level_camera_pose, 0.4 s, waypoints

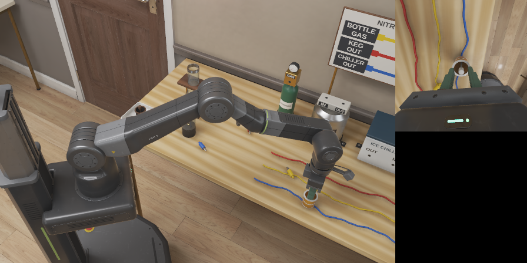R 381 1109 791, 0 100 0, -42 0 -91, 33. Base. Camera 1184, 0 72 70, 100 1 0
R595777448500600500458500409033 B500500500

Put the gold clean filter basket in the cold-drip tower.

R595779448500600500458500409000
